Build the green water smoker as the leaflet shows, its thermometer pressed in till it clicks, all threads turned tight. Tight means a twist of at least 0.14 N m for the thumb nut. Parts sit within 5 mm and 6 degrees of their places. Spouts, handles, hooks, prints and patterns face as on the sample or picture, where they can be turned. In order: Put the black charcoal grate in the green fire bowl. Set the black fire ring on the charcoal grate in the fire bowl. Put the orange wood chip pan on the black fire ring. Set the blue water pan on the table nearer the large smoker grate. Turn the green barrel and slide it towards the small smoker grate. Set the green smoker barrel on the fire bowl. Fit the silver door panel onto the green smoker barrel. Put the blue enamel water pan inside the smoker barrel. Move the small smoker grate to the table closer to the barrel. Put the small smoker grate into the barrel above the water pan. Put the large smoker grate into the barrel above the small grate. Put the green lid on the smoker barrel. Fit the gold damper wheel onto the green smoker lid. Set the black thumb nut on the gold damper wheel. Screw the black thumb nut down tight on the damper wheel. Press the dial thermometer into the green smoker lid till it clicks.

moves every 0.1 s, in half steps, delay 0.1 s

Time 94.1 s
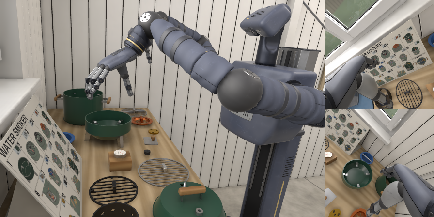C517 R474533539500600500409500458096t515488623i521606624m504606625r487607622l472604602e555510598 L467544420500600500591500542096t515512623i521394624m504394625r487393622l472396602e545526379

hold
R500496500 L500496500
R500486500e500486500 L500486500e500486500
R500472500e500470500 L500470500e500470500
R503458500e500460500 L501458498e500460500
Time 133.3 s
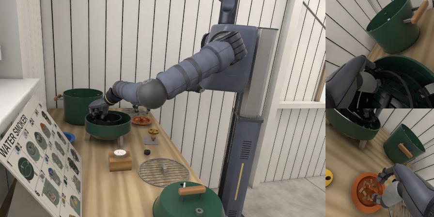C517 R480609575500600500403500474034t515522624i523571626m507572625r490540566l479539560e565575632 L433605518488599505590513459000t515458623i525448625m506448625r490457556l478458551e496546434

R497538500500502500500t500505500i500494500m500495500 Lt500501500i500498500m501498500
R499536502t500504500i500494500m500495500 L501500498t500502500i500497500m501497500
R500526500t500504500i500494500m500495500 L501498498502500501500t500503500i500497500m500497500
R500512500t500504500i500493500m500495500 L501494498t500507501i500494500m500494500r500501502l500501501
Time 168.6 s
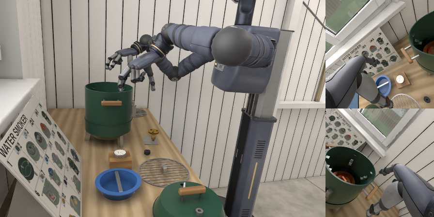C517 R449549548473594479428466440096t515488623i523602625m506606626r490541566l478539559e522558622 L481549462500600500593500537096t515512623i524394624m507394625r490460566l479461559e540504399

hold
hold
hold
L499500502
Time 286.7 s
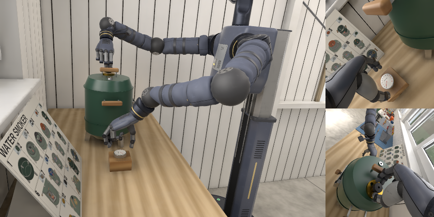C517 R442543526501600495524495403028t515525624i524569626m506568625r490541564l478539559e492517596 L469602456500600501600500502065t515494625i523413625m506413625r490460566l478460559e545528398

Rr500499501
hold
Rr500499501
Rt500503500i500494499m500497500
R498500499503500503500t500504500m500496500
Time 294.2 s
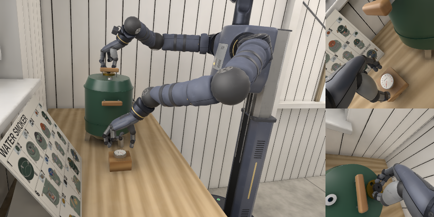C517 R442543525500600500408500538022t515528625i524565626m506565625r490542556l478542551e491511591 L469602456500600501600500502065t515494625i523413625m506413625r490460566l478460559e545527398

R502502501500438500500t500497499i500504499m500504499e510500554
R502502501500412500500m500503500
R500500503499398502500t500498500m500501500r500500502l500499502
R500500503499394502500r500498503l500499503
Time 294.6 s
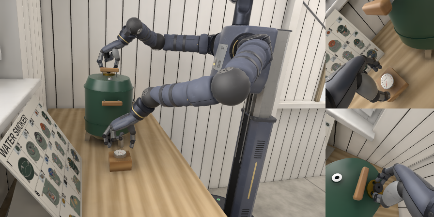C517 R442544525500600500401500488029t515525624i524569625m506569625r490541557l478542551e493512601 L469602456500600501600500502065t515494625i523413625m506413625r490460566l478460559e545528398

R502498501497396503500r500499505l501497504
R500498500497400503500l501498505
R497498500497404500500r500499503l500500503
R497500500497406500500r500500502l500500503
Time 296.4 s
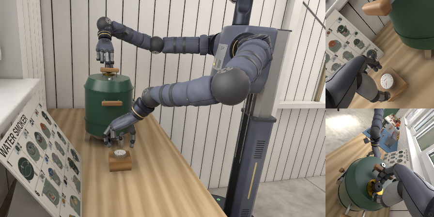C517 R442544526501600496527495404031t515524624i524569625m507570625r490540566l479539559e492516595 L469602456500600501600500502065t515494625i523413625m506413625r490460566l478460559e545528398

Rm500499500
Rm500499500
Rt500502500i500499500m500498500
R501500498502500501500t500505500i500495500m500495500
R503498497504500501500m500495500
R501498498506500502500t500505500i499495500m500500499
R500500500506502502500t501503499i499499499m500498499
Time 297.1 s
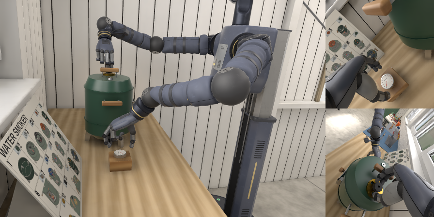C517 R442544525501600497527497404024t515528624i524566625m506566626r490540566l479539559e492516595 L469602456500600501600500502065t515494625i523413625m506413625r490460566l478460559e545528398

R502500501504524501500t501511497i499495499m500494498r500500498l500500498
R502500501503558500500t501515495i499493497m500492497r500500497
R500500503500582500500i499493498r500500497l501500497e520506573
R500500503499592502500t502514496i499492498m499492497r500500497
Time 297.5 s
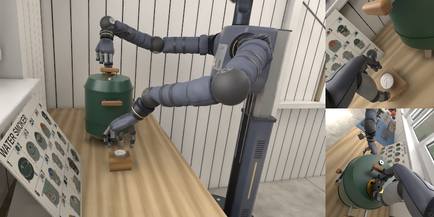C517 R442544525500600501507501400020t514530624i524565625m507565625r490540564l479539558e493517600 L469602456500600501600500502065t515494625i523413625m506413625r490460566l478460559e545528398

R500500503500596500500t502515495m499491497r500500497l501500498
R500500500498596499500t503517495i498490498m499490497r500500497l500500498
R500500500498596499500t503520493i498489497m500489496r500500497l500500498e502494507
R500500500500602500500t503521493l500500498e492500481
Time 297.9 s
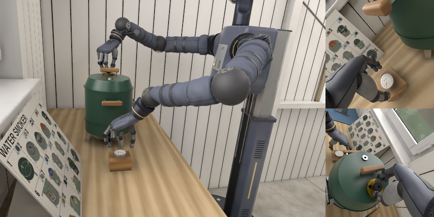C517 R442544526500600501441500419019t514530624i524565625m506565625r490540561l479539555e496515611 L470602456500600501600500502065t515494625i523413625m506413625r490460566l478460559e545528398

R498500499500608500500r500501497l500501498
R498500499500614500500
R497500500500612500500e477474424
R497500500502596501500r499501499l500501499
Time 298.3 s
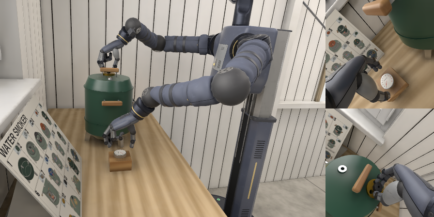C517 R442544525500600500401500486019t514530624i524564625m506564625r491541557l479540552e493514604 L470602456500600501600500502065t515494625i523413625m506413625r490460566l478460559e545528398

R499498502502570501500
R499498502500536500500
Rt503519494i498491497m500491497r500502499l500501499
Rt503514496i498493498m500494498
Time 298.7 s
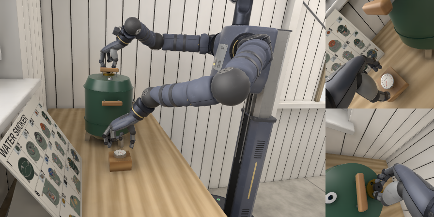C517 R442544525499600500407500537019t514530624i524564625m506564625r490541557l478541551e491511592 L469602456500600501600500502065t515494625i523413625m506413625r490460566l478460559e545528398

hold
hold
R502500501500504500500t502513496i499494498
R502500501500502500500t501505499i500497499m500498499
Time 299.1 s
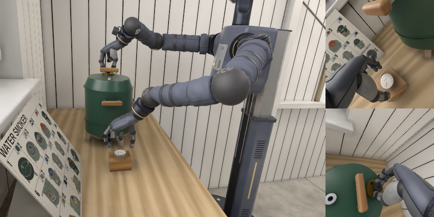C517 R442544526500600500407500537020t514530624i524564625m506565625r490543556l478542551e491511592 L469602456500600501600500502065t515494625i523413625m506413625r490460566l478460559e545528398

R500500500500478500500t500499500i500501500m500501500
R500500500500450500500t500498500i500502500m500502500e507498542
R502500501500422500500t500497500i500503500m500503500
R502500501500402500500m500503500
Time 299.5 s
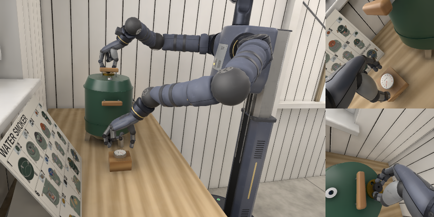C517 R442544526500600500402500522024t515528624i524566625m506566625r490543556l478542551e492511596 L469602456500600501600500502065t515494625i523413625m506413625r490460566l478460559e545528398

R502502501499394502500
R502500501497394503500t500499500e521514559
R500500503497400503500t500499500r500498504l500498504
R499498502496404502500l500499503
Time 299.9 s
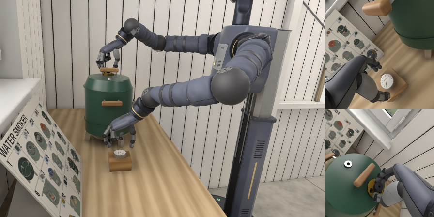C517 R442544526499600500414499448028t514526624i524568625m506569625r490543556l478542551e496514610 L469602456500600501600500502065t515494625i523413625m506413625r490460566l478460559e545528398

R499500502497406500500l500499502
R498500499497406500500r500500502l500500502
R498500499497408500500r500500502
R500500500497410500500i499501500
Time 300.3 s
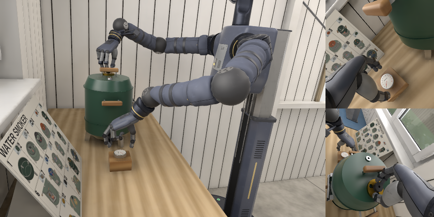C517 R442544526500600497469497405029t514525624i524568625m506569625r490541560l478541554e496518609 L469602456500600501600500502065t515494625i523413625m506413625r490460566l478460559e545528398

R500500500499426502500r500500502l500500502
R500498500499446502500r500500502
R501498498499470502500r500500502
R501500498500488500500r500500502l501500501
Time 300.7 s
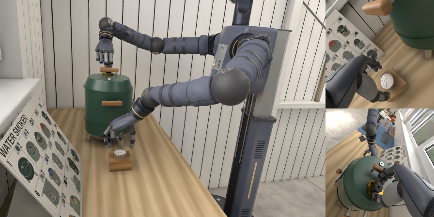C517 R442544526501600496523495403029t514525624i523569625m506568625r490541563l478540557e492517597 L469602456500600501600500502065t515494625i523413625m506413625r490460566l478460559e545528398

Rr500500502l501500501
hold
Rt501502500i500498500m500498500r500499502l501499502
R500500500503500503500t501504500i500495500m500496500
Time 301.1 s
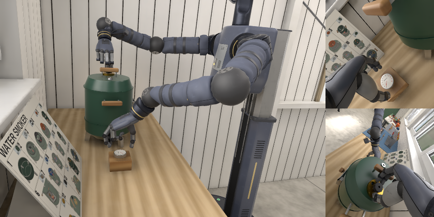C517 R442544526502600495528495404029t514525624i523569625m506568625r490541565l478540558e492516595 L469602456500600501600500502065t515494625i523413625m506413625r490460566l478460559e545528398

R498500499506500502500t500504500m500495500
R498498499506500502500t500504500i500496500m500501500
R498500499504504501500t500506499i500498499m500497499r500500499
R499500502504530501500t501514496i499494498m500494497r500500497l500500498
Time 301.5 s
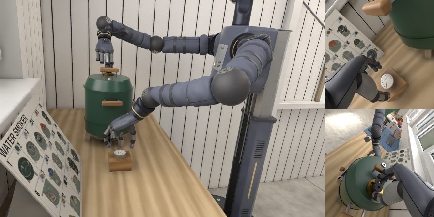C517 R442544525500600499528499404023t515528625i524566626m506566625r490540566l479539559e491516594 L470602456500600501600500502065t515494625i523413625m506413625r490460566l478460559e545528398

R499500502503562500500t502522493i499490497m499489496e514504561
R502500501500582500500r500500497l501500497
R503500503499592502500t502521493i498489497m499488496r500500497
R502500501500596500500r500500497l501500498
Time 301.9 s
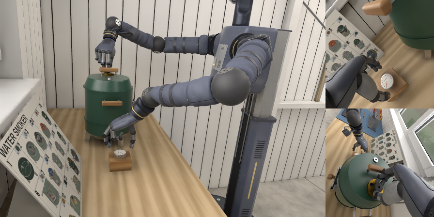C517 R442544526500600501480501402020t515531624i524565625m506566625r490540563l479540557e494516604 L470602456500600501600500502065t515494625i523413625m506413625r490460566l478460559e545528398

R502500501500596500500t503520493r500500497l500500498
R503500500500596500500r500500497l500500498
R502500501498600499500
R500500500498606499500r500501497l500501498
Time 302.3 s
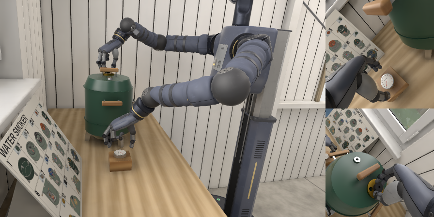C517 R442544526500600501421500439020t515531624i523565625m506566625r490540559l479540554e496513611 L469602456500600501600500502065t515494625i523413625m506413625r490460566l478460559e545528398

R500500500500612500500
R501500498502610501500
R501500498500596500500t501515495i499491498m500491497r499501499l500501499
R502498501500570500500t501516495
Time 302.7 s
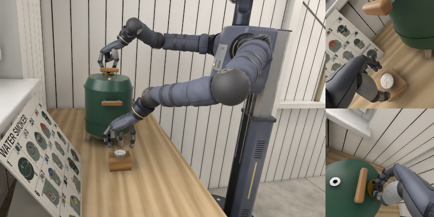C517 R442544525500600500403500523020t515530624i523565625m506565625r490541557l479541552e491510596 L469602456500600501600500502065t515494625i523413625m506413625r490460566l478460559e545528398

R502498501500534500500t502519494i499490497m500489496r500501499l500501499
R502500501500510500500t502518494i499491497m500490496r500502499
Rt502514496i499493498m500492497
hold
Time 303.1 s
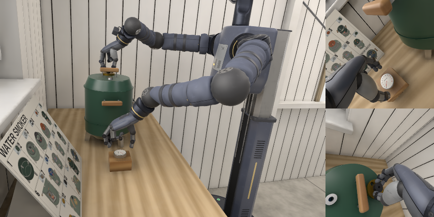C517 R442544525499600500407499538020t515530624i524564625m506565625r490542556l478542551e491510592 L469602456500600501600500502065t515494625i523413625m506413625r490460566l478460559e545528398

R502500501501500498500t501509498i499496499m500495498
R502500501501504498500t500502500i500499500m500499500r500499500
R502500501500496500500t500499500i500501500m500501500
R502500501500474500500t500498500i500502500m500502500
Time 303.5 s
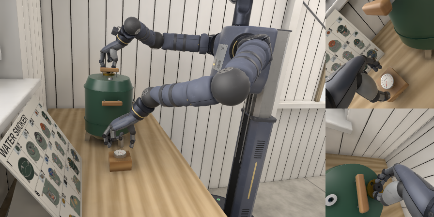C517 R442544525500600500407500537023t515528625i524565626m506567626r490542556l478542551e491510592 L469602456500600501600500502065t515494625i523413625m506413625r490460566l478460559e545528398

R502500501500448500500t500497500i500503500m500503500
R502500501499424502500
R502500501499410502500m500501500e520508576
R502500501499406502500r500498503l500498504
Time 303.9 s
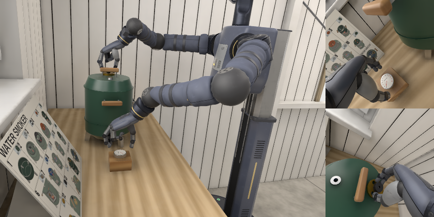C517 R442544526499600500400499495028t515526625i524568626m506569626r490542556l478542551e492512600 L469602456500600501600500502065t515494625i523413625m506413625r490460566l478460559e545528398

R500498500499406502500t500499500r500499506l500499503
R499498502497408503500r500499505l501498505
R499498502496410502500l500500503
R499500502497412500500r500500502l500500503
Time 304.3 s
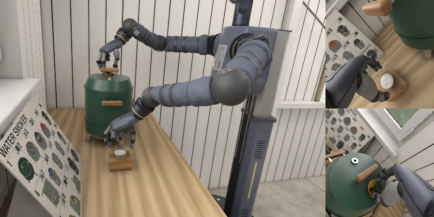C517 R442544526498600499427498432029t515525625i524568626m506569626r490540561l479540556e496514612 L469602456500600501600500502065t515494625i523413625m506413625r490460566l478460559e545528398

R497500500497414500500r500500502l500500502
R498500499497418500500r500500502
R500500500496426502500r500500502l500500501
R500500500499442502500r500500502e490496465
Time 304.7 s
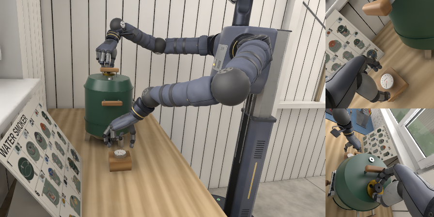C517 R442544526500600496480496402029t515525625i524568626m506569626r490540564l478540558e495518609 L469602456500600501600500502065t515494625i523413625m506413625r490460566l478460559e545528398

R500500500499462502500r500500502l501500501
R500498500500482500500l501499501
hold
R500500500500500500500
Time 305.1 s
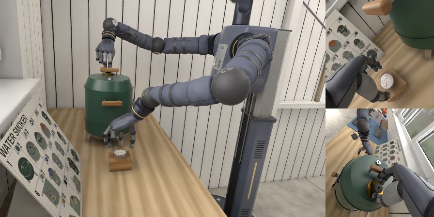C517 R442544526500600495504495400029t515525625i524568626m506569626r490540566l479539559e494517603 L469602456500600501600500502065t515494625i523413625m506413625r490460566l478460559e545528398

hold
R502500501502500501500t500506500i500494500m500494500
R499500502504500501500
R496500502506500499500t500501500i499494500m500494500
R496500502506500499500t501509498i499495499m500496498r500500499
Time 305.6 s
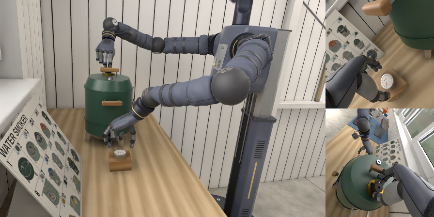C517 R442544526500600497504497400023t515527625i524565626m506565626r490540566l479539560e493517603 L469602456500600501600500502065t515494625i523413625m506413625r490460566l478460559e545528398

R497500503504502501500t502520494i498490497m500491496r500500497l500500498
R497502503t503530488i498486494m499487493
R499502502502510501500t503530488i498485494r500500497l501500497
R501502498500536500500r500500497
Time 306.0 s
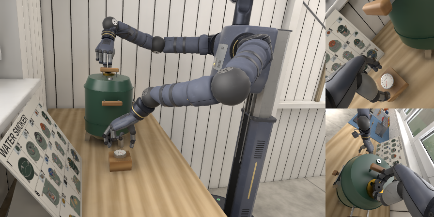C517 R442544526500600500503500400019t515530624i525564626m506564625r490540563l479539558e493516602 L470602456500600501600500502065t515494625i523413625m506413625r490460566l478460559e545528398

R501502496500560500500r500500497l501501497
R503502497500568500500t502528489m500488495r500500497
R503502497500568500500r500500497l500500498
R501502498500570500500r500501497l500500498e508482525
